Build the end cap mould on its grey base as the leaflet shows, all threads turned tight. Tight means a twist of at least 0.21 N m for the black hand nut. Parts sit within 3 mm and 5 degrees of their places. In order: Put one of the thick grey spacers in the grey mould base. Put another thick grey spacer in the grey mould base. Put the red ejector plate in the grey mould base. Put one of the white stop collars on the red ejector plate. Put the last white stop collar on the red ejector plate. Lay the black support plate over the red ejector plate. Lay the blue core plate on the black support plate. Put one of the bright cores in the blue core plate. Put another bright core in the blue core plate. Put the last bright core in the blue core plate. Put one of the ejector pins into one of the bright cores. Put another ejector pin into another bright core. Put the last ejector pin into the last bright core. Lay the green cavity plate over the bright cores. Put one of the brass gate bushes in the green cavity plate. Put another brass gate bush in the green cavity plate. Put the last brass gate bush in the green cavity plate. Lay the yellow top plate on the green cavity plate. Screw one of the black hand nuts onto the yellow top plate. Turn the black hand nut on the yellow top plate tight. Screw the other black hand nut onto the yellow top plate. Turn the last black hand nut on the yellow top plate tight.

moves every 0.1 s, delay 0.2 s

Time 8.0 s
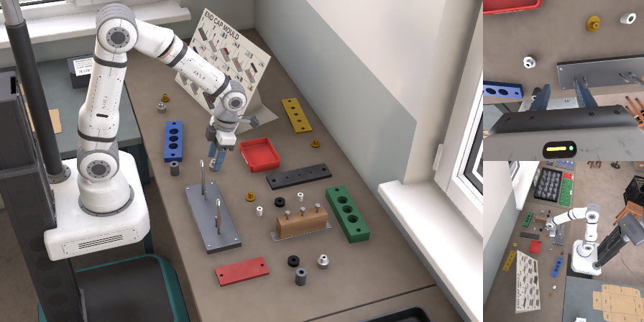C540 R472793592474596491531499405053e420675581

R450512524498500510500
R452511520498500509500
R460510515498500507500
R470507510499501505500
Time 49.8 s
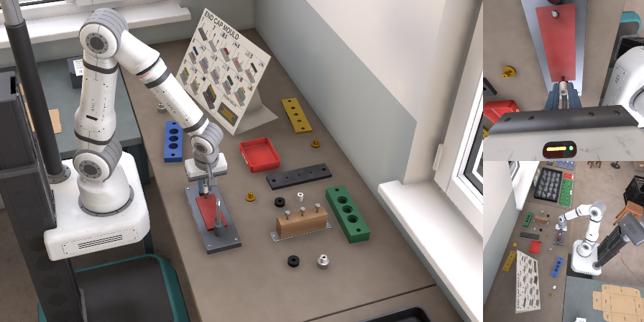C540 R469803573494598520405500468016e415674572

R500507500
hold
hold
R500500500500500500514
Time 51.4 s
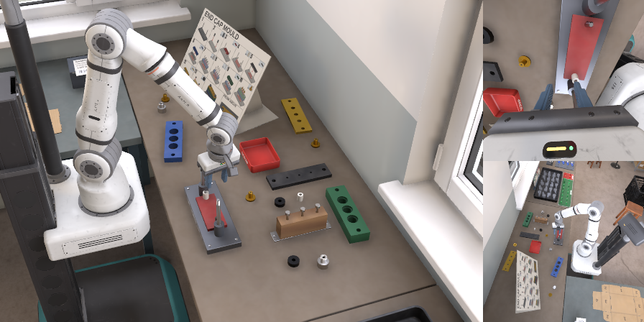C540 R478796574489598517416500446042e417675572

R528503502500482500500
R527503502500482500500
R527504502500481500500
R527504503500481500500
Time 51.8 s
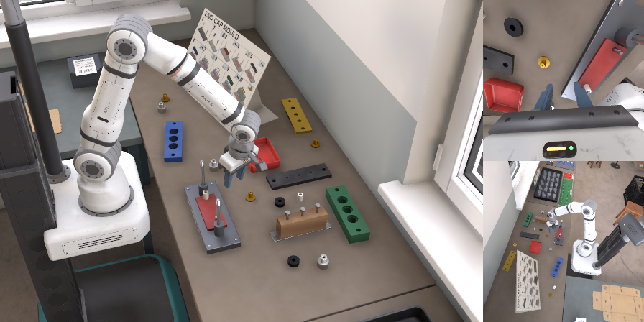C540 R491797575484598514433500426042e429678573

R527504502500482499500
R526504501501482499500
R526505501500482500500
R526505502500482500500
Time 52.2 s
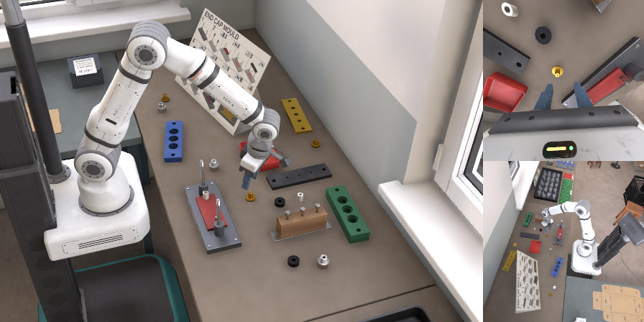C540 R502798576481598509456500410042e439683574

R527505502500482500500
R527505502500481500500
R528505502500481500500
R529505502500482499500
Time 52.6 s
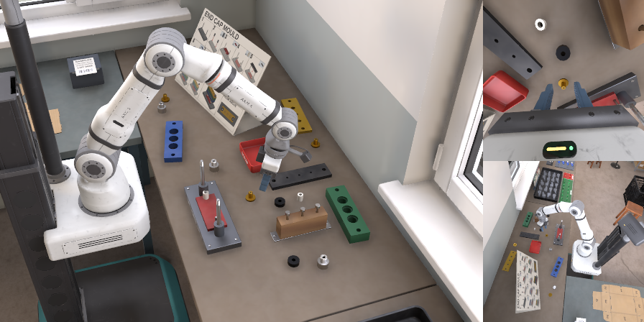C540 R514800576479598504482500402042e449688575

R530505502500482499500
R531506502500482500500
R533506502500482500500
R531506502500484500500
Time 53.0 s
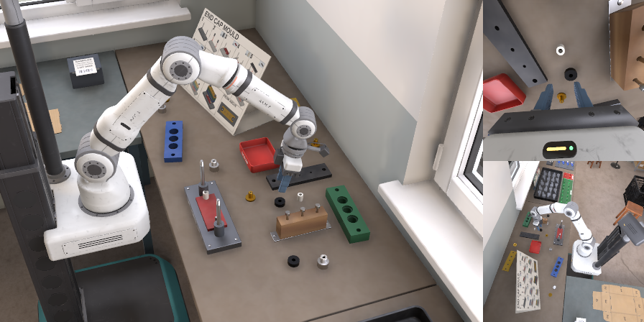C540 R526803577479598498509500400042e459695577

R525504502501488500500
R517503501500492499500
R507501500500496499500
hold
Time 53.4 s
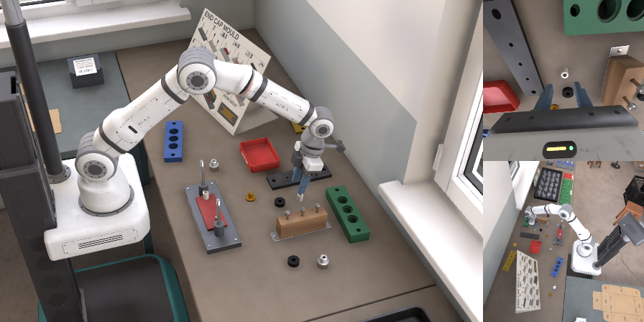C540 R538805578479598494530500405042e468704579

R500499500
hold
R500504500
R500510499
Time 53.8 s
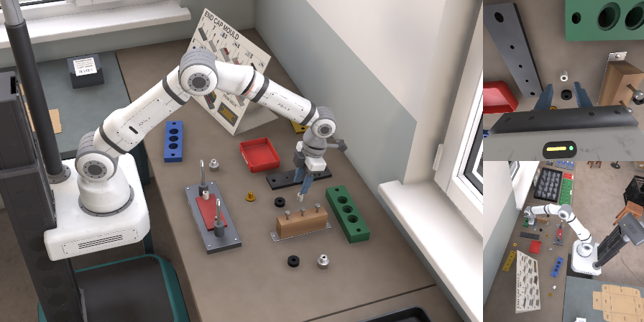C540 R539805578480598493532500405042e469705579

R500517498
R500521498
R500520499
R500516500
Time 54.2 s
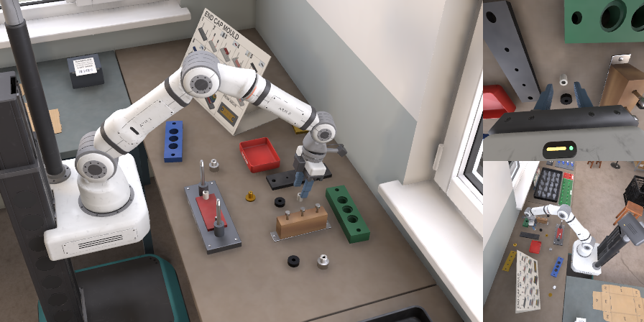C540 R539810578480598493532500405042e470707579

R500510500
hold
hold
hold
